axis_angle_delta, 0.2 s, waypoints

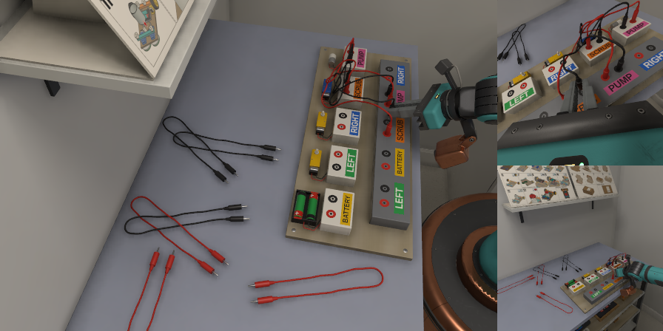R 443 -186 88, 65 -48 -59, -59 -81 1, 11. Camera 797 587 852, -1 -63 -78, -100 1 0

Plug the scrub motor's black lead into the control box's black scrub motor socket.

position: -0.2 0.0 -0.5; rotation: -0.42 -0.91 0.00 2.5; gripper: 0.0
